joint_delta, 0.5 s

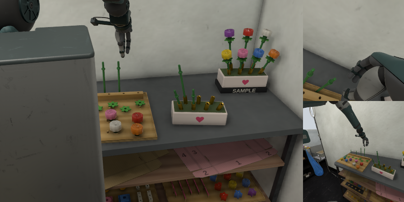R joints 26 64 77 2 -1, 682 -292 215, 0 -2 -100, 91 -42 1, 24, tips 15 27 124, 24 66 125, 7 66 125. Torso joints 936. Base. Camera -433 -96 669, 83 -23 -51, -26 -97 2

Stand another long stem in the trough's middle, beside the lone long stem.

R477541453510514501t500501500i500500500m500501500 B500500500
